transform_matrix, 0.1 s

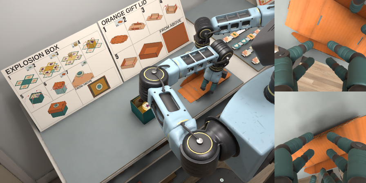R 458 -161 903, -6 1 -100, -42 -91 1, 23, tips 19 -20 131, 19 19 131, -19 20 131, -19 -20 131. L 356 -123 904, 7 0 -100, 44 -90 3, 24, tips 19 20 131, 19 -20 131, -19 -19 131, -19 19 131. Base. Camera -110 489 1870, 53 -29 -80, -57 -82 -8
right matrix: 0.906 -0.420 -0.058 0.458 -0.420 -0.907 0.012 -0.161 -0.057 0.013 -0.998 0.903; gripper: 0.023; thumb: 0.019 -0.020 0.131; index: 0.019 0.019 0.131; middle: -0.019 0.020 0.131; ring: -0.019 -0.020 0.131
left matrix: 0.896 0.438 0.070 0.356 0.439 -0.899 0.003 -0.123 0.064 0.028 -0.998 0.904; gripper: 0.024; thumb: 0.019 0.020 0.131; index: 0.019 -0.020 0.131; middle: -0.019 -0.019 0.131; ring: -0.019 0.019 0.131
base: 0.000 0.000 0.000

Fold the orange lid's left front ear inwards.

right matrix: 0.676 -0.736 -0.040 0.443 -0.736 -0.677 0.018 -0.169 -0.040 0.017 -0.999 0.904; thumb: 0.019 -0.020 0.132; index: 0.019 0.020 0.131; middle: -0.019 0.019 0.131
left matrix: 0.654 0.755 0.042 0.358 0.755 -0.655 0.017 -0.095 0.040 0.021 -0.999 0.905; gripper: 0.023; index: 0.019 -0.019 0.131; middle: -0.019 -0.020 0.131
